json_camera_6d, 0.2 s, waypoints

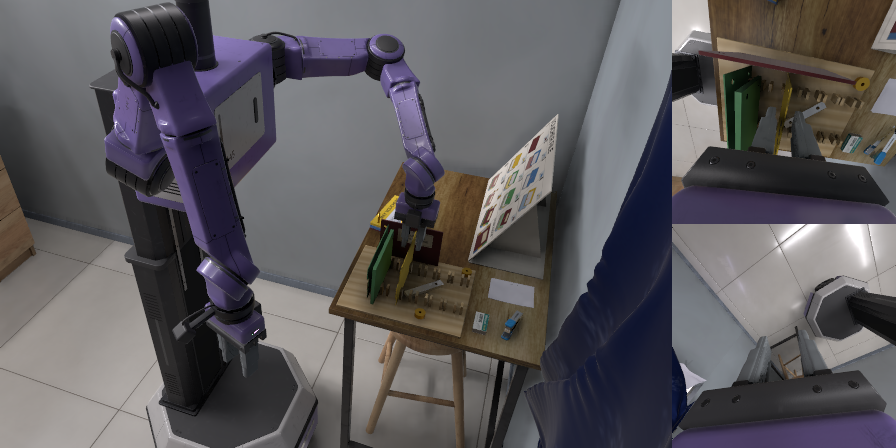R -166 236 990, -2 79 61, -76 -40 50, 40. L 185 44 1387, -4 79 61, 94 23 -24, 24. Base. Camera 992, 1 -80 -61
{"right": {"position": [-0.166, 0.236, 0.990], "rotation": [-0.644, 0.455, -0.615, -0.765, -0.402, 0.503], "gripper": 0.040}, "left": {"position": [0.185, 0.044, 1.387], "rotation": [0.333, -0.568, 0.753, 0.942, 0.233, -0.241], "gripper": 0.024}, "base": [0.000, 0.000, 0.000]}

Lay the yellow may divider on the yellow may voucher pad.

{"right": {"position": [-0.166, 0.236, 0.990], "rotation": [-0.644, 0.455, -0.615, -0.765, -0.402, 0.503], "gripper": 0.040}, "left": {"position": [0.185, 0.048, 1.391], "rotation": [0.333, -0.564, 0.755, 0.942, 0.228, -0.245], "gripper": 0.024}, "base": [0.000, 0.000, 0.000]}
